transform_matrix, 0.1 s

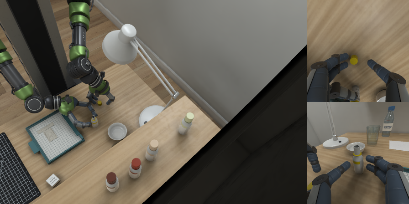R 525 -46 45, 87 40 -28, 42 -91 1, 36, tips 0 -26 145, 12 27 146, -12 27 146. L 467 47 28, 0 0 -100, 77 64 0, 45, tips 0 32 145, 12 -30 146, -12 -30 146. Camera 1001 -226 983, -34 41 -84, 65 75 11
right matrix: 0.247 0.423 0.872 0.525 0.122 -0.906 0.405 -0.046 0.961 0.007 -0.275 0.045; gripper: 0.036; thumb: 0.000 -0.026 0.145; index: 0.012 0.027 0.146; middle: -0.012 0.027 0.146
left matrix: -0.641 0.768 -0.002 0.467 0.768 0.641 0.001 0.047 0.002 -0.001 -1.000 0.028; gripper: 0.045; thumb: 0.000 0.032 0.145; index: 0.012 -0.030 0.146; middle: -0.012 -0.030 0.146

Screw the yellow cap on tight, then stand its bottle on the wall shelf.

right matrix: 0.249 0.423 0.871 0.532 0.123 -0.906 0.405 -0.042 0.961 0.006 -0.278 0.042; gripper: 0.033; thumb: 0.000 -0.023 0.146; index: 0.012 0.024 0.147; middle: -0.012 0.024 0.147
left matrix: -0.641 0.768 -0.002 0.467 0.768 0.641 0.000 0.048 0.001 -0.001 -1.000 0.020; gripper: 0.039; thumb: 0.000 0.028 0.145; index: 0.012 -0.026 0.146; middle: -0.012 -0.026 0.146
